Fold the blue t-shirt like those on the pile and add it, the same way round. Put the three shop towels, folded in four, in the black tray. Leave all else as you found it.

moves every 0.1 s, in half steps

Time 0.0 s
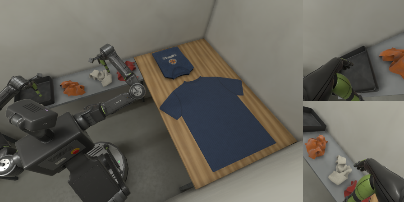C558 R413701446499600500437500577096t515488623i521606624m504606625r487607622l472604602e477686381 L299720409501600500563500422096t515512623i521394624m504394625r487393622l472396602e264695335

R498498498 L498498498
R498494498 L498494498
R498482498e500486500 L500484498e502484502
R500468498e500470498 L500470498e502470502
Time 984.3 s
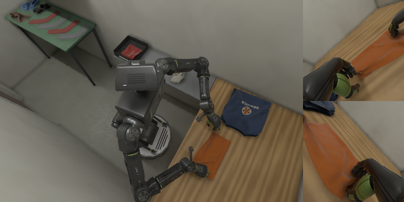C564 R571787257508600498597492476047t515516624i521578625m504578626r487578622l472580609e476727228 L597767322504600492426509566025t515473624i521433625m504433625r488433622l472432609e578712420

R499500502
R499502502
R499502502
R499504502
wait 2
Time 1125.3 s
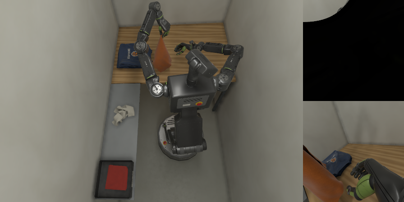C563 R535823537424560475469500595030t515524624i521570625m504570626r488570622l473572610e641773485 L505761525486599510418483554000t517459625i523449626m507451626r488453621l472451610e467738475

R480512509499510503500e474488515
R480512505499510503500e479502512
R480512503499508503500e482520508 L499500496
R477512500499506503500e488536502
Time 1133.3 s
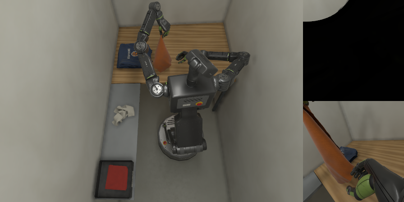C563 R538823513423557471465501594030t515524624i521570625m504570626r488570622l473572610e653781476 L505761525486599510418483554000t517459625i523449626m507451626r488453621l472451610e467739475

hold
hold
hold
hold
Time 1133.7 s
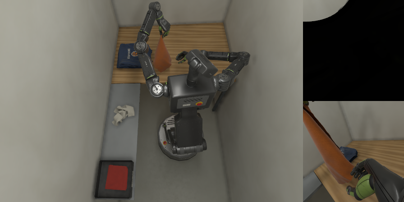C563 R538823513423557471465501594030t515524624i521570625m504570626r488570622l473572610e653781476 L505761525486599510418483554000t517459625i523449626m507451626r488453621l472451610e467739475

hold
hold
hold
hold
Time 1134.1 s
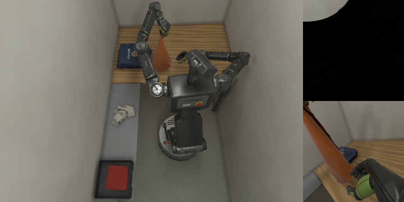C563 R538823513423557471465501594030t515524624i521570625m504570626r488570622l473572610e653781476 L505761525486599510418483554000t517459625i523449626m507451626r488453621l472451610e467739475

hold
hold
hold
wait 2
R501502502501500504500 L500492494501500502500
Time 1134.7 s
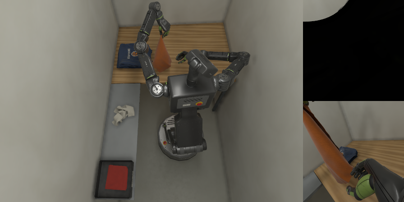C563 R538823513423557471465501594030t515524624i521570625m504570626r488570622l473572610e653781476 L505761525486599510418483554000t517459625i523449626m507451626r488453621l472451610e467739475

R503504509500500506500 L501486491501500504500
R507508515497502510500 L503476490504498505500
R508510518496504512500 L504470488504496507500
R510512522496504514500 L506468485505496509500e509472490
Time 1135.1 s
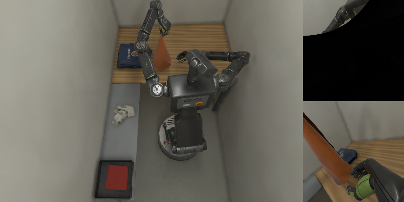C563 R539825516419551471466500594030t515524624i521570625m504570626r488570622l473572610e652780476 L506756524482598511417479552000t517459625i523449626m507451626r488453621l472451610e468736474

R510512524496504514500 L506468485505496509500e511470488
R511510526498504511500 L504468486505496509500e513472487
R510512524496504512500 L502470487504496507500e513474489
R510512524496504514500 L504468486504496507500e513472489
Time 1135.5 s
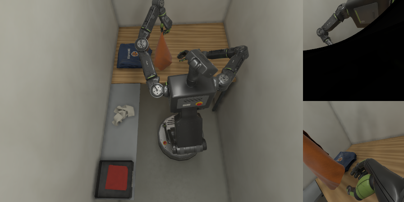C563 R541827521415543472468500595030t515524624i521570625m504570626r488570622l473572610e647770481 L507751522476596514418472549000t517459625i523449626m507451626r488453621l472451610e470729471

R510512522496504514500 L506470485505496509500e515472489
R508508516497502510500 L504476488504498507500e514478491
R506506511497502505500 L501482491503498503500e511486494
hold
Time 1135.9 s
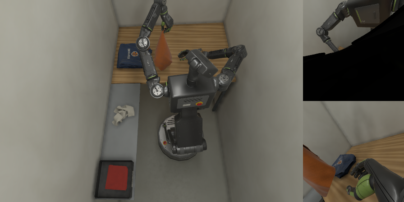C563 R543830526411535472470500595030t515524624i521570625m504570626r488570622l473572610e645771483 L508745520471594516418466546000t517459625i523449626m507451626r488453621l472451610e472724469

L497496497501500502500
hold
L499498496
hold
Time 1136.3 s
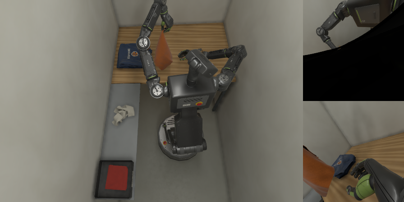C563 R543830527410535473471500596030t515524624i521570625m504570626r488570622l473572610e645771483 L508744520470594517418465546000t517459625i523449626m507451626r488453621l472451610e472724469

R499498498501500502500
hold
hold
hold
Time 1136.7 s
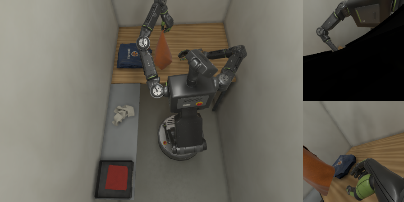C563 R543830527410534473471500596030t515524624i521570625m504570626r488570622l473572610e645771483 L508744520470594517418465546000t517459625i523449626m507451626r488453621l472451610e472724469

hold
hold
hold
hold
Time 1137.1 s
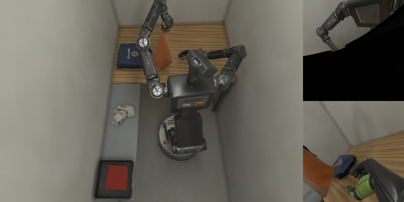C563 R543830527410534473471500596030t515524624i521570625m504570626r488570622l473572610e645771483 L508744520470594517418465546000t517459625i523449626m507451626r488453621l472451610e472724469

hold
hold
hold
hold
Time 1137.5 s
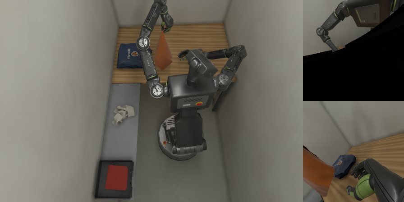C563 R543830527410534473471500596030t515524624i521570625m504570626r488570622l473572610e645771483 L508744520470594517418465546000t517459625i523449626m507451626r488453621l472451610e472724469

hold
hold
hold
hold
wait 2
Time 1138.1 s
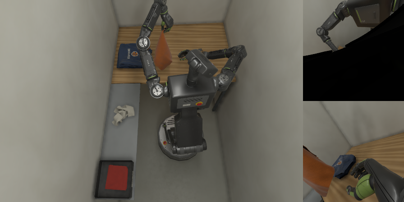C563 R543830527410534473471500596030t515524624i521570625m504570626r488570622l473572610e645771483 L508744520470594517418465546000t517459625i523449626m507451626r488453621l472451610e472724469

R499496498501500497500 L492502496499498498500
L488506496499496496500
R500496500501500497500 L482510496498492494500
R500498500501500497500 L477514495497490492500
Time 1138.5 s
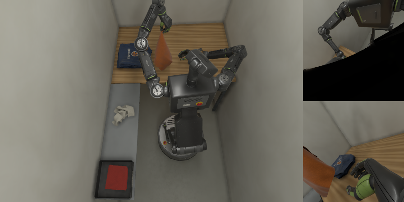C563 R544830527411536473471499596030t515524624i521570625m504570626r488570622l473572610e645771483 L505746519472595514415469543000t517459625i523449626m507451626r488453621l472451610e469725468

R502498499501500496500 L473518496497488491500
R503496501501500496500 L473518496497488491500
R503496503501502496500 L473518494497488491500
R505498503501502496500 L475520496497488491500
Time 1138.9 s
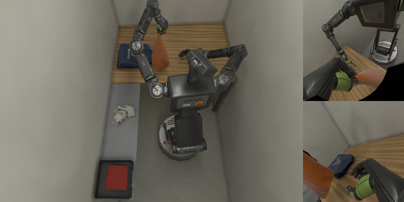C563 R545830528412538474472500596030t515524624i521570625m504570626r488570622l473572610e645770483 L500751519478597510410476536000t517459625i523449626m507451626r488453621l472451610e461729467

R504496501501500496500 L477522495497488491500
R505496503 L482522496497488491500
R505498503503500495500 L482524496495488491500
R505498503 L482524496497490492500
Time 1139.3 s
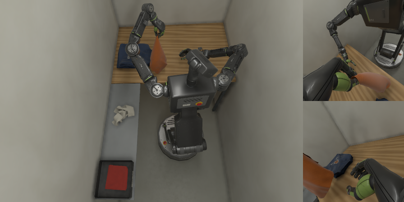C563 R546830529413541474472500596030t515524624i521570625m504570626r488570622l473572610e645768483 L496756519483598505406483528000t517459625i523449626m507451626r488453621l472451610e454734466

R505496503501500497500e502500499 L484528495498492494500e473516490
R506498504501500496500e502502499 L484528495498492494500e475514489
R508500506503500495500e496500501 L486530496498492494500
R508500506 L486532496500492494500
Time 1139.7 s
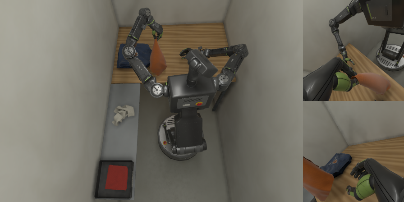C563 R547830530414544474471500596030t515524624i521570625m504570626r488570622l473572610e646768482 L493762518487599503404486523000t517459625i523449626m507451626r488453621l472451610e447737463

R508500506501500496500 L486532496501494496500
R506500506501500496500 L489530498499494496500
R506498504501500497500 L492526496498492494500
R508502504501500496500 L494522496498492494500
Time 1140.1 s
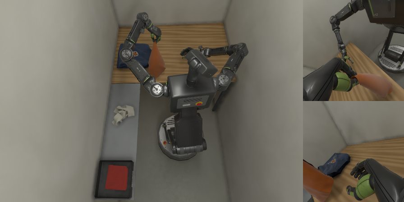C563 R549831532415546475471500596030t515524624i521570625m504570626r488570622l473572610e645766483 L491770518491600501402491517000t517459625i523449626m507451626r488453621l472451610e442742461

R507502502503500495500 L503516497501494496500
R505500503 L512512498501494497500
R505502503501500497500e500502500 L525510498499494498500
R505502503501500496500e502506499 L533508497499494498500
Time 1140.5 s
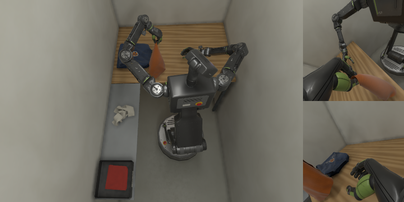C563 R550832533417549475471500596030t515524624i521570625m504570626r488570622l473572610e645765483 L494773518493600501401493513000t517459625i523449626m507451626r488453621l472451610e441744461

R505502503e500504500 L537506496
R505500503501500497500e493496504 L535502497501496497500
R503502501501500497500 L532500495
R502500499 L530498496
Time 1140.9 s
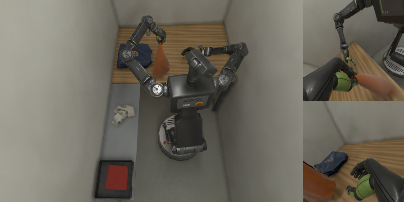C563 R551833534418551475471500596030t515524624i521570625m504570626r488570622l473572610e645766483 L502774518494600501401494511000t517459625i523449626m507451626r488453621l472451610e443744462

R504498499 L530498496500500500500e517490511
R504500501501500497500 L531498498
R504500501 L531496498
R504500499 L531498498
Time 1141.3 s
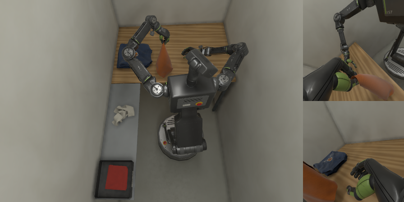C563 R552833534418552475471500596030t515524624i521570625m504570626r488570622l473572610e645765483 L509774518494600501401494511000t517459625i523449626m507451626r488453621l472451610e446743464

R504500499 L531498498
R502500499 L530498496
R502500499501500497500 L531498498
L531498498
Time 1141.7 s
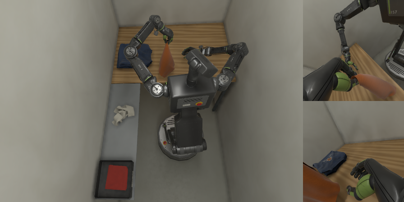C563 R553833535419553476471500596030t515524624i521570625m504570626r488570622l473572610e645765483 L515774518494600501401494511000t517459625i523449626m507451626r488453621l472451610e449742467

R501498497 L529498499
R503498497 L525498498
L520498497e515492508
R499498498499500498500 L514496497
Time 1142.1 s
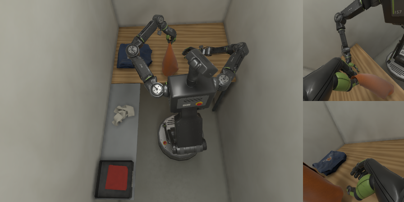C563 R553833535419553476471500596030t515524624i521570625m504570626r488570622l473572610e645765483 L521774518494600501401494511000t517459625i523449626m507451626r488453621l472451610e452741469

R499498498 L508496497
hold
hold
hold
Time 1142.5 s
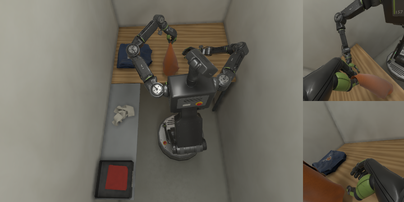C563 R553834535419553475471500596030t515524624i521570625m504570626r488570622l473572610e645764483 L521773518494600501401494511000t517459625i523449626m507451626r488453621l472451610e453741469

hold
hold
R499496498 L497498497
hold
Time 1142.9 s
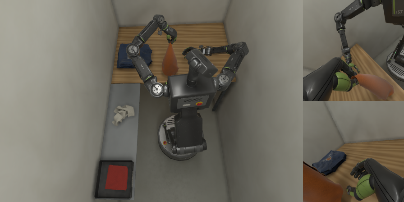C563 R554833535419553476471500596030t515524624i521570625m504570626r488570622l473572610e645764483 L521773518494600501401494511000t517459625i523449626m507451626r488453621l472451610e453741469

hold
hold
R499498498
hold
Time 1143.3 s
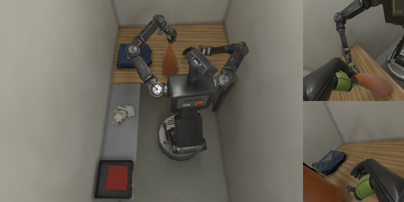C563 R554833535419553476471500596030t515524624i521570625m504570626r488570622l473572610e645764483 L521774518494600501401494511000t517459625i523449626m507451626r488453621l472451610e453741469

hold
hold
hold
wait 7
R496496499502496499500 L496492495500502500500
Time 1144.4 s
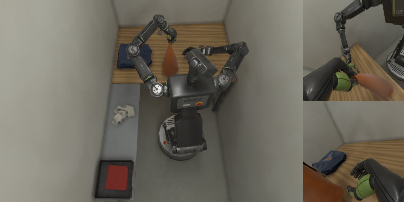C563 R554833535419553475471500596030t515524624i521570625m504570626r488570622l473572610e645764483 L521773518494600501401494511000t517459625i523449626m507451626r488453621l472451610e453741469

R492494501502490499500 L493488492500504500500
R486492503502486499500e472486516 L489482491499506498500
R482492502500482500500e470494517 L485480488499508498500
R478490503500478500500e461498522 L485478486499508498500
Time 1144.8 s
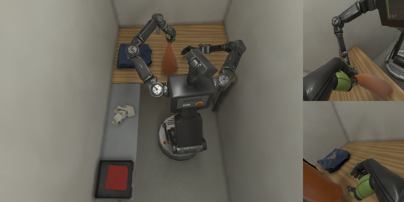C563 R551832536423554466460500592030t515524624i521570625m504570626r488570622l473572610e640762486 L519770516495600501401495516000t517459625i523449626m507451626r488453621l472451610e452740468

R475490502502476499500e458496520 L486476484499510498500
R473492503502476499500e455502522 L483476482499510498500
R473492501500476500500e458508519 L483478482499510498500
R471492501500478500500e463514515 L485480482499510498500
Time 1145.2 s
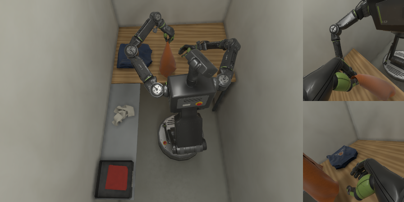C563 R545831536430554453444500583030t515524624i521570625m504570626r488570622l473572610e631762490 L516765513496600501403496524000t517459625i523449626m507451626r488453621l472451610e451739467

R470494500502480499500e465518514 L485482482499508498500
R470494498502478499500e460518514 L485482482499508496500
R467492496500478500500e456522515 L485482482499508496500
R467494496500482500500e460524514 L485486482499508498500
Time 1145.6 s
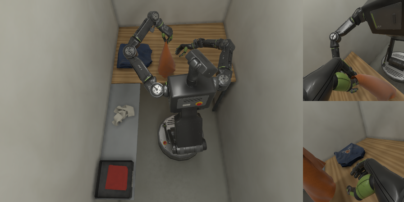C563 R539830536439555443432500573030t515524624i521570625m504570626r488570622l473572610e623765493 L513762510499600500404499529000t517459625i523449626m507451626r488453621l472451610e449739465

R469494496500484500500e461522511 L488488483499508498500e497500499
R475496496500486500500e463518508 L491490486499506498500
R484496495500490500500e474514505 L494492489499504498500
R492498494
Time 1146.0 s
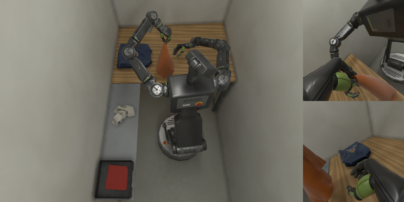C563 R534830535444555437425500566030t515524624i521570625m504570626r488570622l473572610e617769495 L511761508500600500406500533000t517459625i523449626m507451626r488453621l472451610e447739464

L501498496
hold
hold
hold
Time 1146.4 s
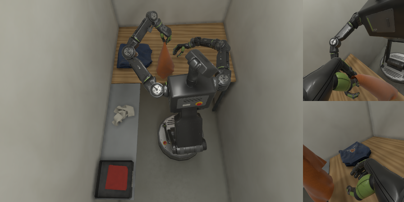C563 R534830535444555437425500566030t515524624i521570625m504570626r488570622l473572610e616769495 L511761508500600500406500533000t517459625i523449626m507451626r488453621l472451610e447739464

hold
hold
R502498499 L502498499
hold
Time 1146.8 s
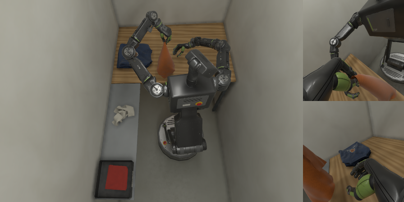C563 R535830535444555438425500567030t515524624i521570625m504570626r488570622l473572610e616769495 L511761508500600500406500533000t517459625i523449626m507451626r488453621l472451610e447739464

R501498497500498500500 L503498497
hold
hold
hold
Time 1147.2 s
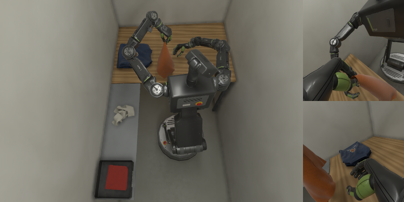C563 R535830535445555437425500566030t515524624i521570625m504570626r488570622l473572610e616769495 L511761508500600500406500533000t517459625i523449626m507451626r488453621l472451610e447739464

hold
hold
hold
hold
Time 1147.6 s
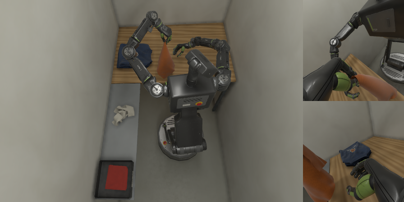C563 R535830535445555437425500566030t515524624i521570625m504570626r488570622l473572610e616769495 L511761508500600500406500533000t517459625i523449626m507451626r488453621l472451610e447739464

hold
hold
hold
hold
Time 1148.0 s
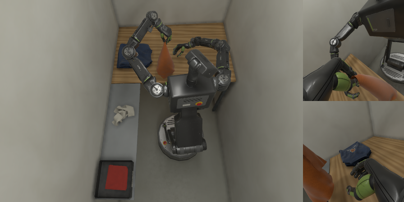C563 R535830535445555437425500566030t515524624i521570625m504570626r488570622l473572610e616769495 L511761508500600500406500533000t517459625i523449626m507451626r488453621l472451610e447739464

hold
hold
hold
hold
